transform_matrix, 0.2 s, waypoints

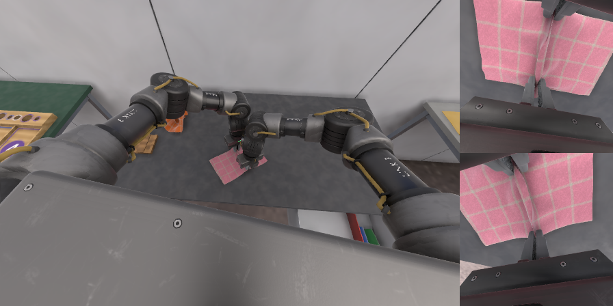R 442 -5 842, 1 1 -100, 63 -78 0, 3. L 529 68 841, 0 -1 -100, -62 78 0, 9. Base. Head 12 60. Camera 115 14 1522, 49 10 -87, 21 -98 0
right matrix: 0.778 0.628 0.006 0.442 0.628 -0.778 0.006 -0.005 0.008 -0.001 -1.000 0.842; gripper: 0.003
left matrix: -0.781 -0.625 -0.004 0.529 -0.625 0.781 -0.005 0.068 0.006 -0.002 -1.000 0.841; gripper: 0.009
base: 0.000 0.000 0.000
head: 0.210 1.048

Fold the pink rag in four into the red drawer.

right matrix: 0.779 0.627 0.003 0.442 0.627 -0.779 0.005 -0.006 0.005 -0.002 -1.000 0.844; gripper: 0.001
left matrix: -0.781 -0.625 -0.003 0.530 -0.625 0.781 -0.004 0.068 0.005 -0.001 -1.000 0.843; gripper: 0.006
